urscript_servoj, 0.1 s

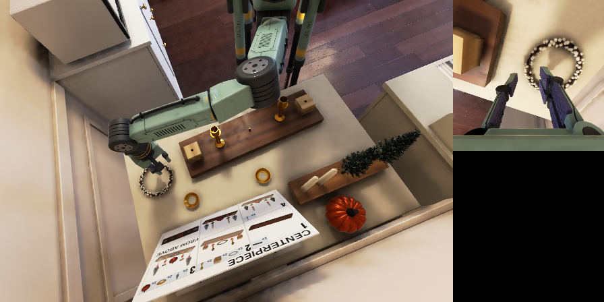R joints -3 108 103 76 -111 -82 56, 725 -343 57, -1 -1 -100, 81 -58 0, 42. Torso joints 619. Base. Camera 906 7 754, -34 -16 -93, -15 98 -12
servoj([-0.0540, 1.8794, 1.7937, 1.3328, -1.9375, -1.4320, 0.9706])
rq_move(167)
set_torso([0.619])
set_base([0.000, 0.000, 0.0000])

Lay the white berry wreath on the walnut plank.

servoj([-0.0487, 1.8739, 1.8024, 1.3356, -1.9258, -1.4276, 0.9514])
set_base([0.000, 0.000, -0.0001])
